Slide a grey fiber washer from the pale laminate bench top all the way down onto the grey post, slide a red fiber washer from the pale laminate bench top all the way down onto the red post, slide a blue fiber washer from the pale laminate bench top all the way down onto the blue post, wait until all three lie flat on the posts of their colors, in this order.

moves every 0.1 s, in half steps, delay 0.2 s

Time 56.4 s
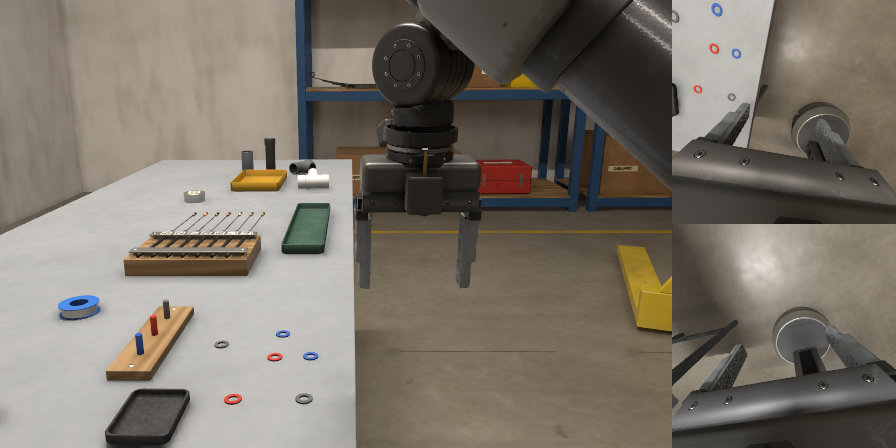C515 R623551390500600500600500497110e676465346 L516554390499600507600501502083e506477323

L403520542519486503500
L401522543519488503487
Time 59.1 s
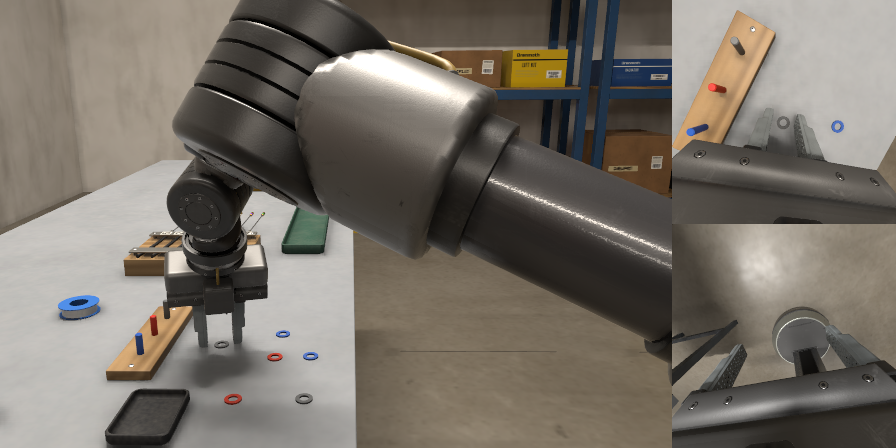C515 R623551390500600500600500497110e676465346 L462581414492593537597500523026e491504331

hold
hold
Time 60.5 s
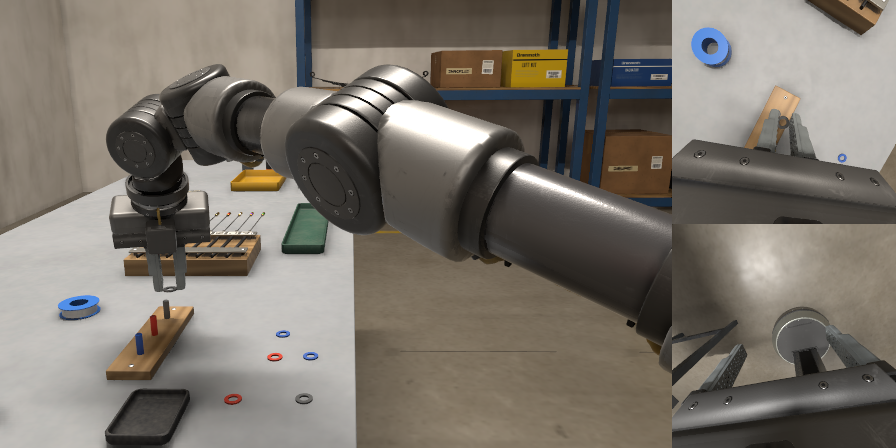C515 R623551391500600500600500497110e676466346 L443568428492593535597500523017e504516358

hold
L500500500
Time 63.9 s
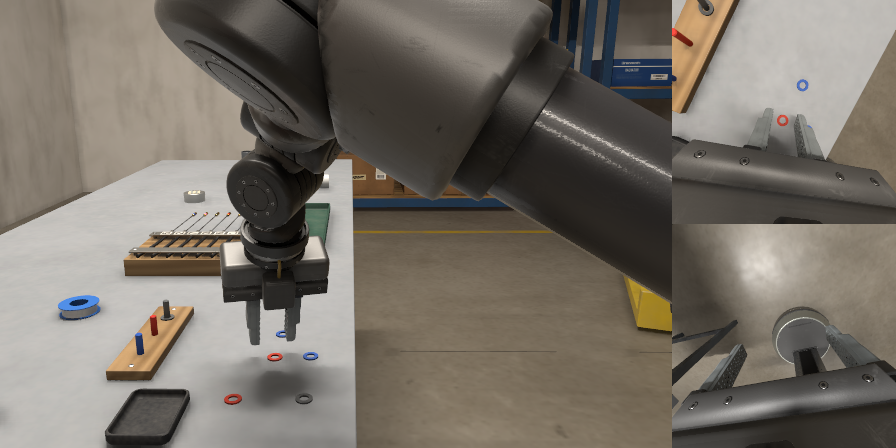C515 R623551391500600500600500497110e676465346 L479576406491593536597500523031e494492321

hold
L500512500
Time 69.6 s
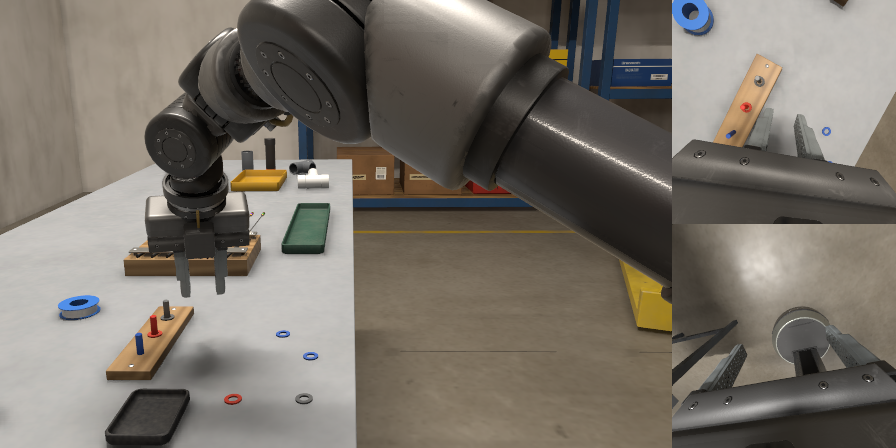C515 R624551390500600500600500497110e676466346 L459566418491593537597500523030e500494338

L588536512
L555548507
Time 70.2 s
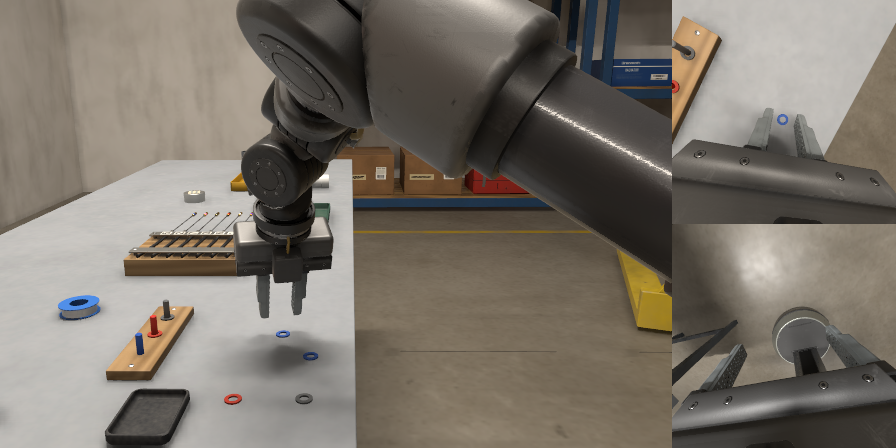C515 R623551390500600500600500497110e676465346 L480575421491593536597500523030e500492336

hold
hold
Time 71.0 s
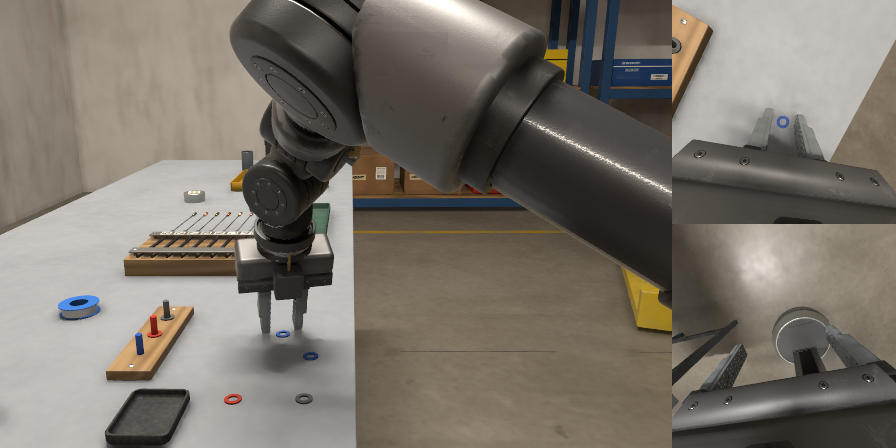C515 R623551391500600500600500497110e676465346 L480580421491593536597500523030e499495337

L502502499
L500502500500500500470
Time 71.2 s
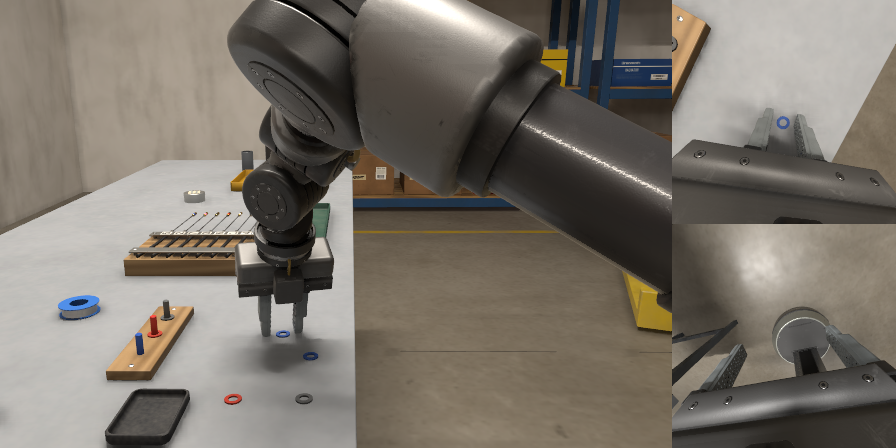C515 R623551390500600500600500497110e676465346 L480581421491593536597500523030e499495337

hold
hold
hold
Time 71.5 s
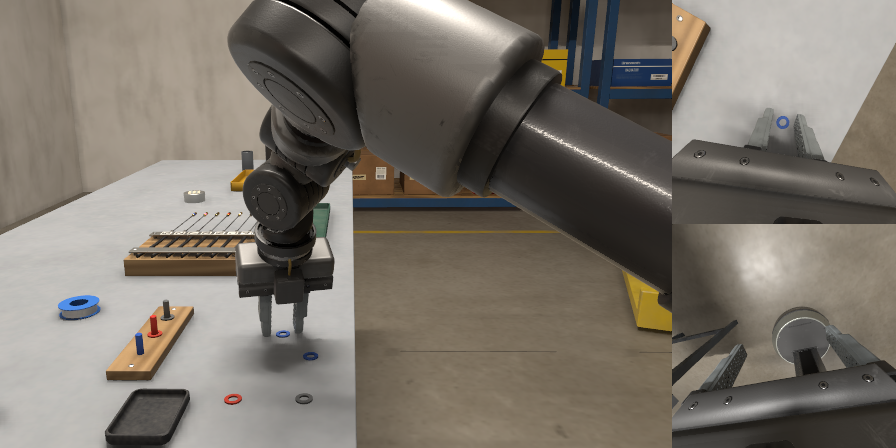C515 R623551390500600500600500497110e676465346 L480581421491593537597500523030e499495337

hold
hold
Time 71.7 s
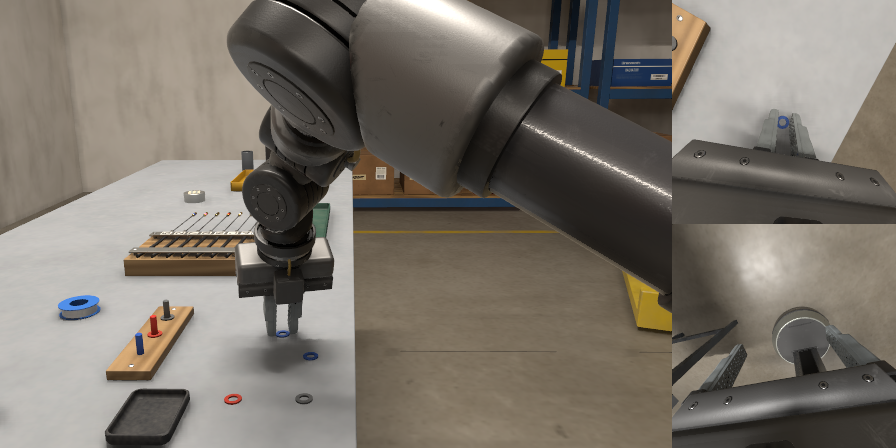C515 R623551390500600500600500497110e676465346 L480581421492593537597500523017e498495337

L500476500
L497450499
L478424490
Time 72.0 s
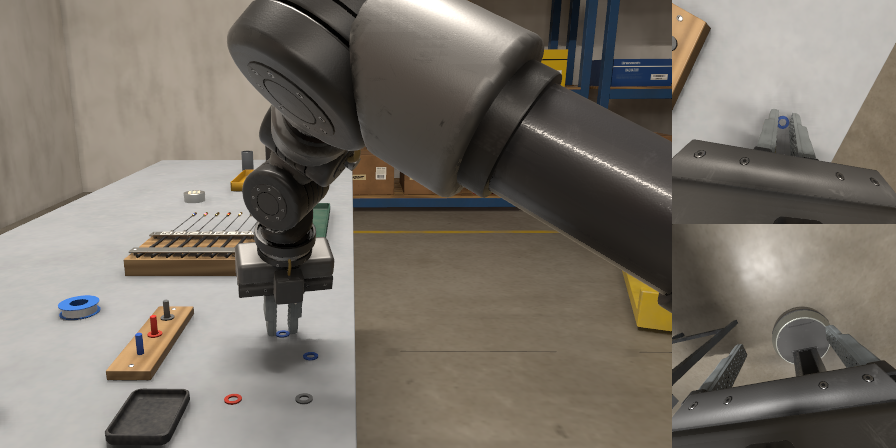C515 R623551390500600500600500497110e676465346 L480581421491593537597500523016e498495337

L453422477
L421446464
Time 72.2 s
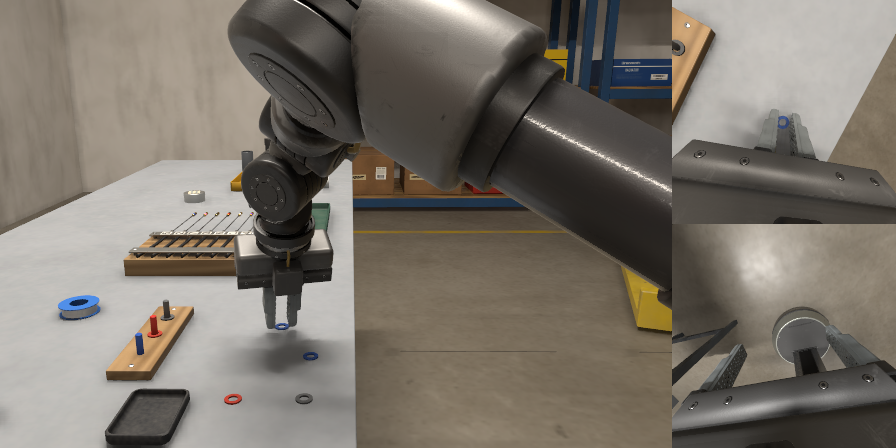C515 R623551391500600500600500497110e676465346 L480577421492593537597500523016e499493336

L399480454
L389500450
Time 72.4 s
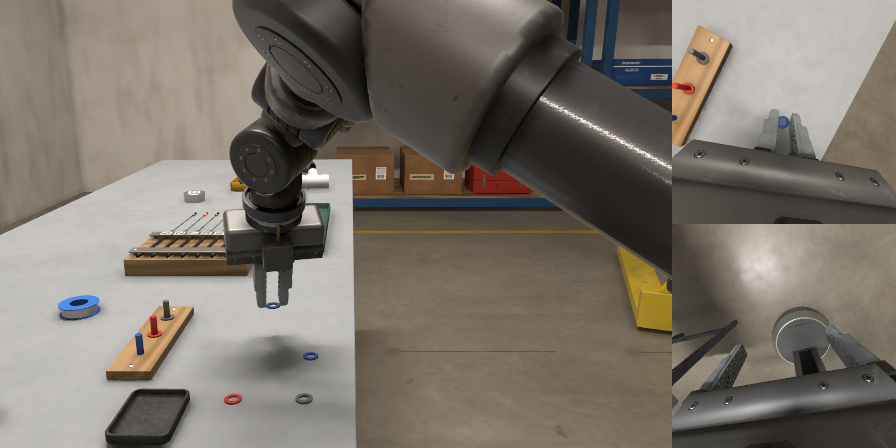C515 R624551390500600500600500497110e676465346 L476568419492593537597500523016e500490333

L387502451
L397502453
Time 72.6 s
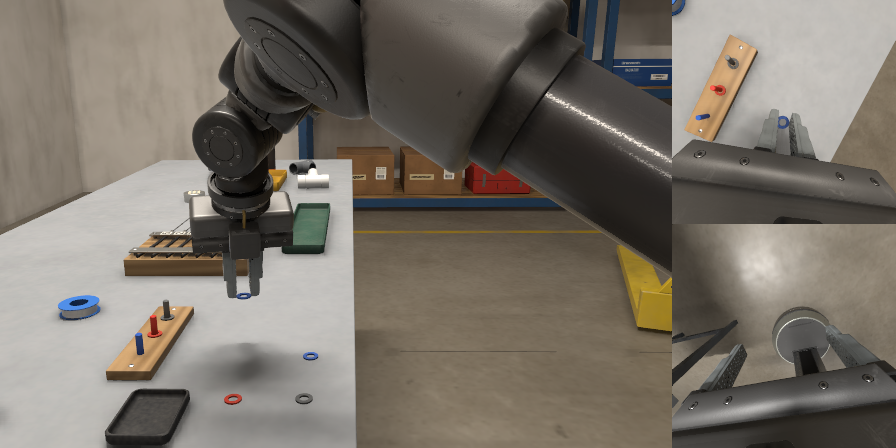C515 R624551390500600500600500497110e676465346 L466566415492593537597500523016e498491331

L409508457
L437520471
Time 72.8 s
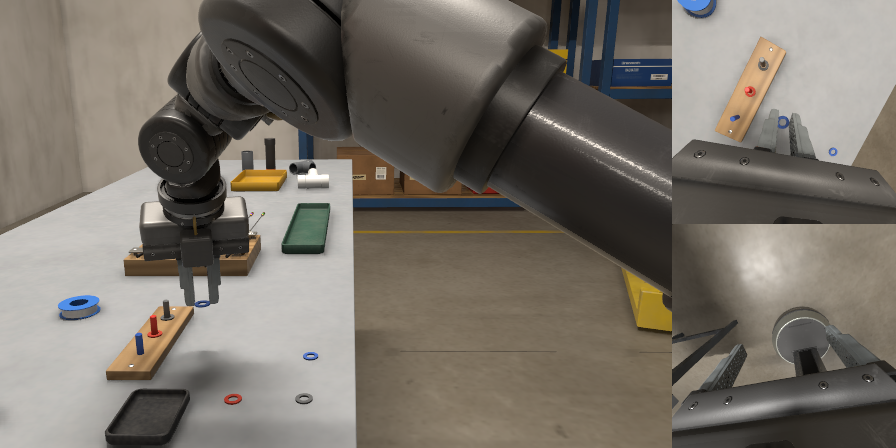C515 R623551390500600500600500497110e676465346 L455566410492593537597499523016e496494330

L462530484
L485522496
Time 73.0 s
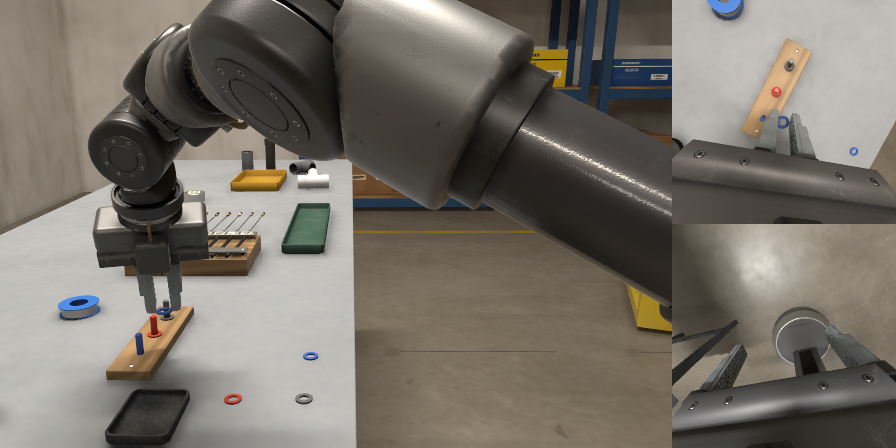C515 R623551390500600500600500497110e676465346 L445566406492593537597499523016e495497330

hold
hold
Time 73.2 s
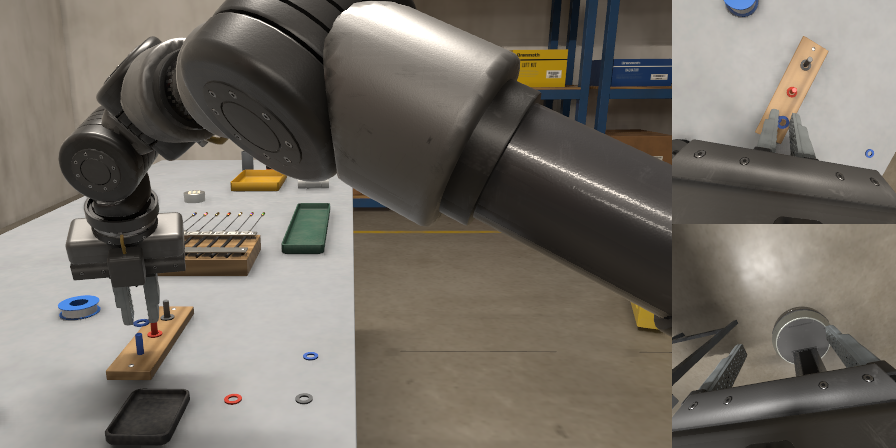C515 R623551390500600500600500497110e676465346 L441570404492593536597500523016e493499330

hold
hold
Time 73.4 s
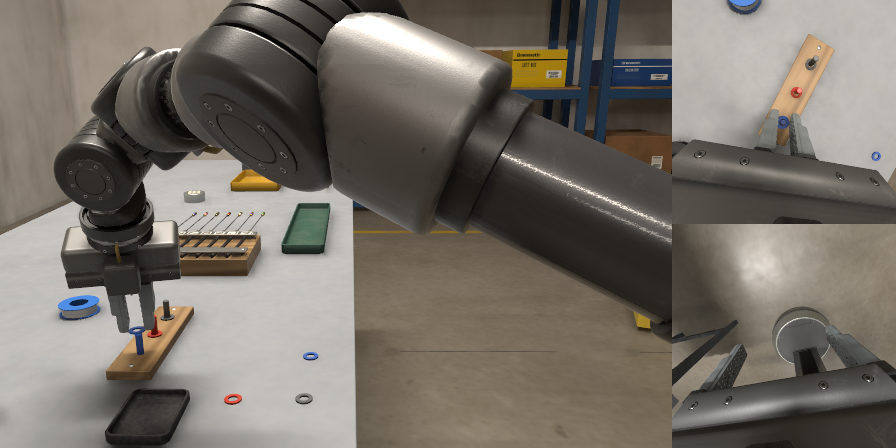C515 R623551390500600500600500497110e676465346 L440571404492593536597500523016e493500331

L502506499
L502512499
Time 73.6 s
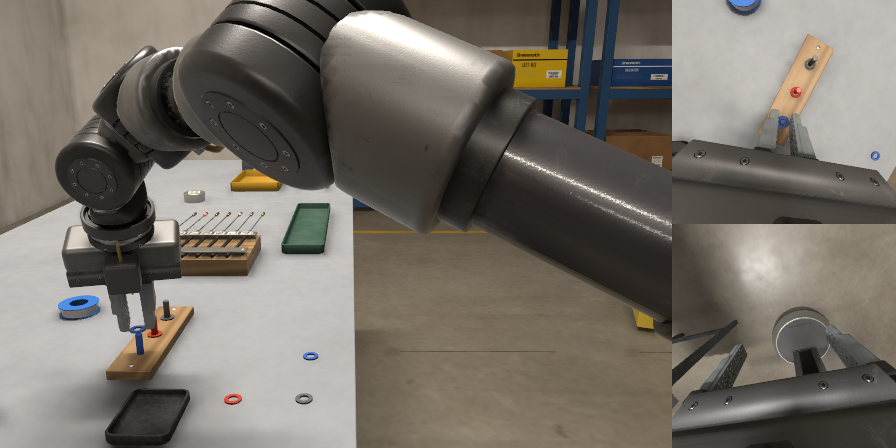C515 R623551390500600500600500497110e676465346 L440570404491593536597500523016e493500330

L502520499
L500526500
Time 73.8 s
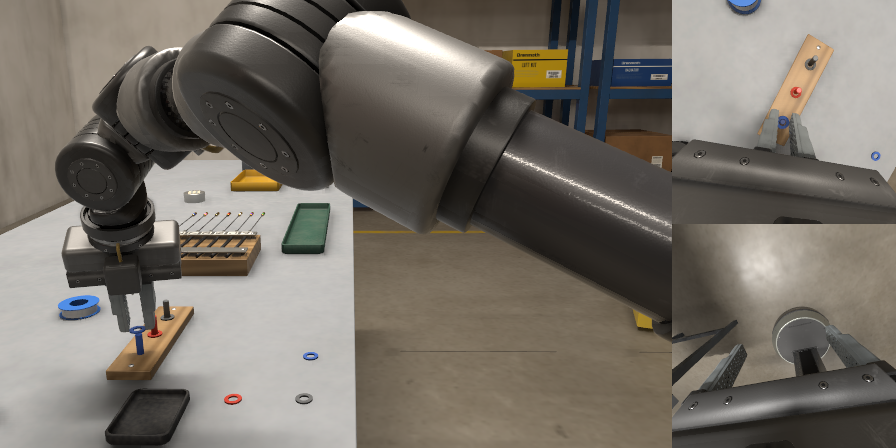C515 R623551390500600500600500497110e676465346 L440571404491593536597500523016e493500330

L500528500
L500524500
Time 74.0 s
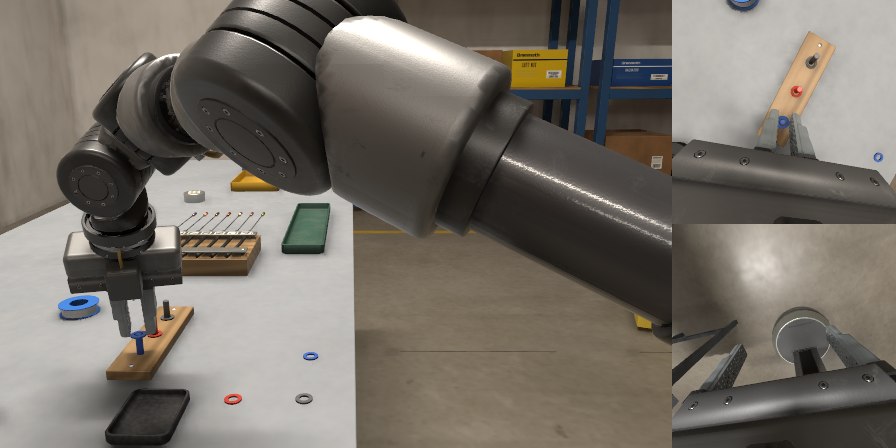C515 R623551390500600500600500497110e676465346 L440573403492593536597500523016e492501330

L502514499
L502506499500500500515
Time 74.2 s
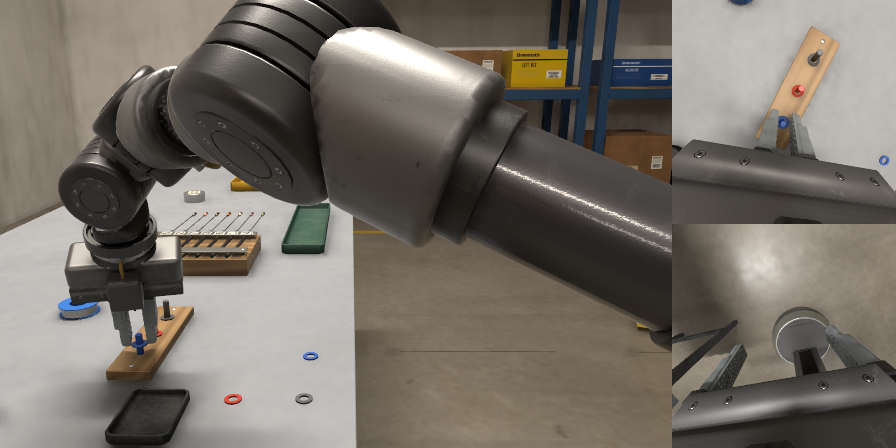C515 R623551390500600500600500497110e676465346 L440576404491593536597500523016e492502330

L500500500501500502514
L500500500
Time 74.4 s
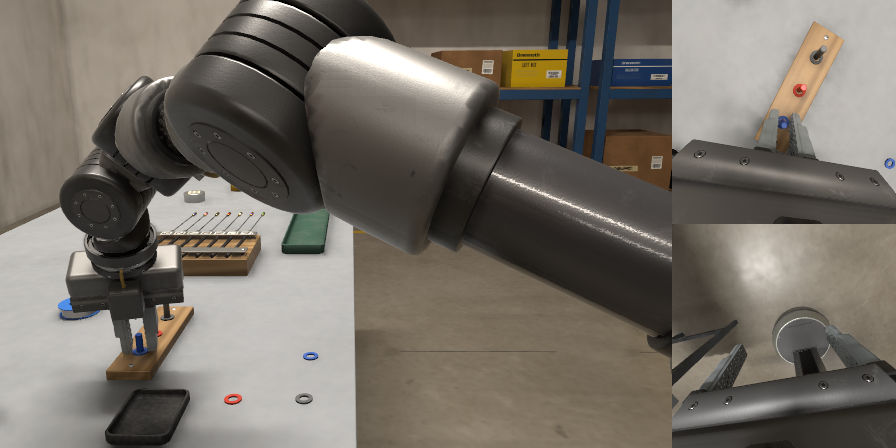C515 R623551390500600500600500497110e676465346 L440578403492593536597500523016e491503330

L500500500500500500500
hold
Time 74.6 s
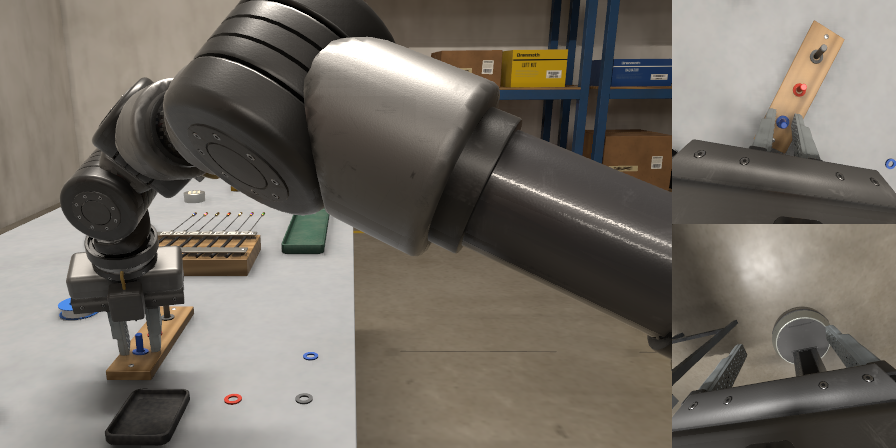C515 R623551390500600500600500497110e676465346 L440578404491593537597500523030e491503330

hold
L500474500
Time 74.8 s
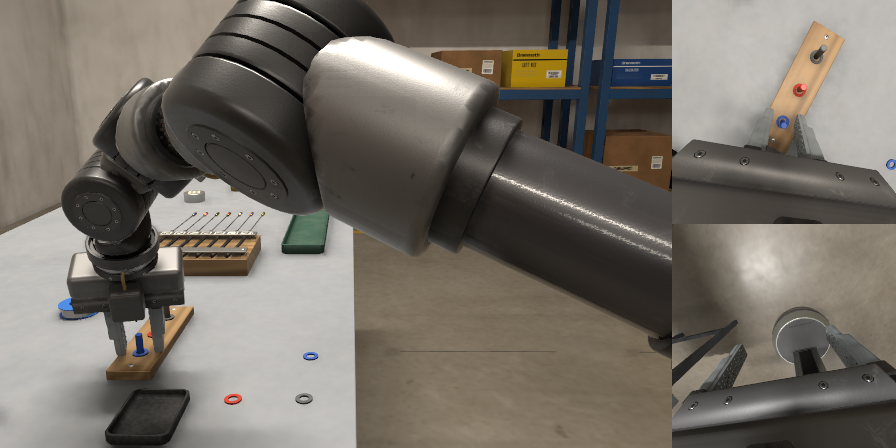C515 R623551390500600500600500497110e676465346 L440578404491593537597500523030e491503330

L502446499
L508414494
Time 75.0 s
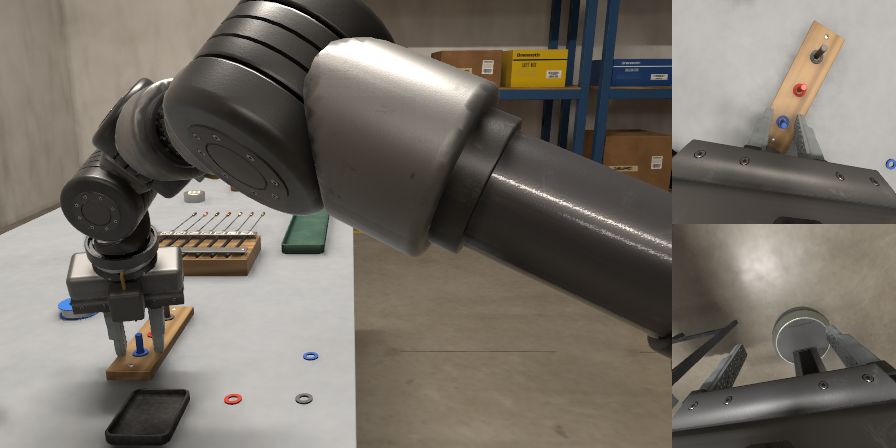C515 R623551390500600500600500497110e676465346 L440578404491593537597500523030e491503330

L516400487
L532398478e528432468
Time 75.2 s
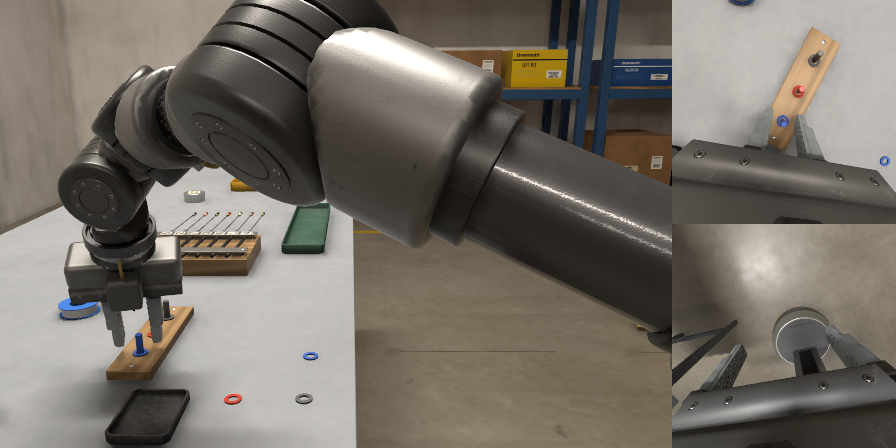C515 R623551391500600500600500497110e676465346 L440573404491593537597500523030e492501330

L542416466
L543438464
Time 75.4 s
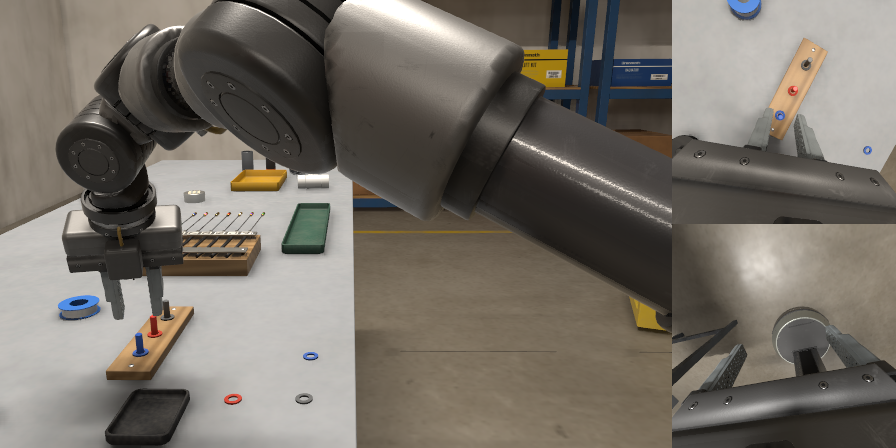C515 R623551391500600500600500497110e676465346 L442563402491593537597500523030e494496329

L534460472
L520484485
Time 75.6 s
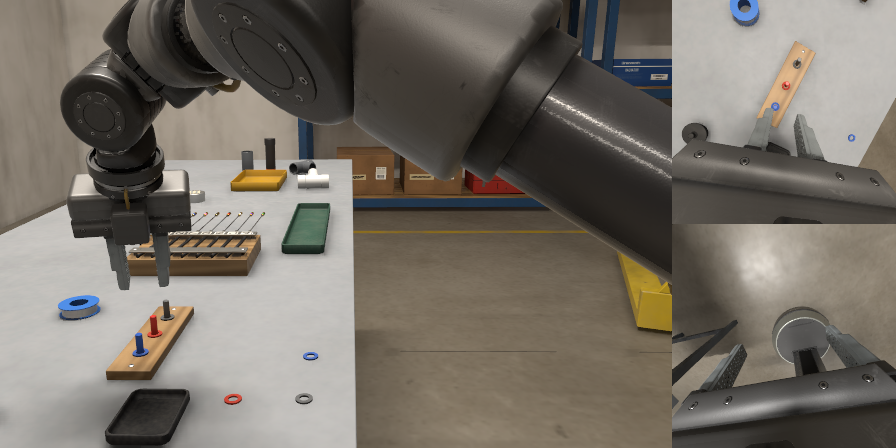C515 R623551391500600500600500497110e676466346 L446554399491593537597500523030e497489324

hold
L502500499
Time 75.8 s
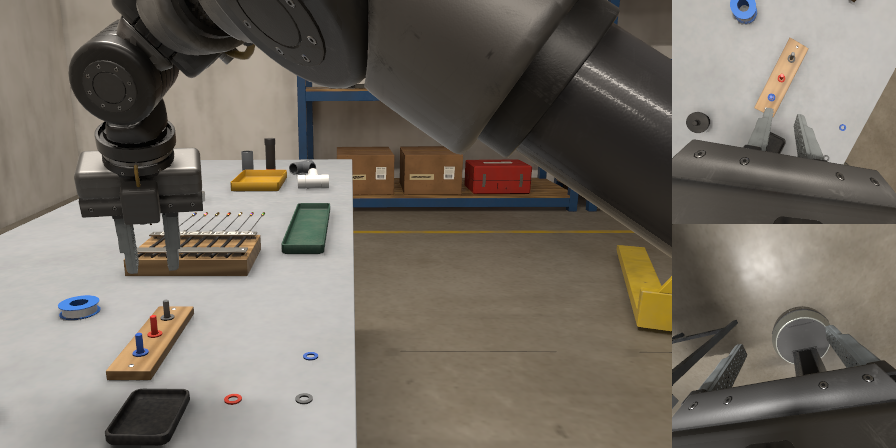C515 R624551390500600500600500497110e676466346 L449550396491592537597500523030e498485319

hold
hold
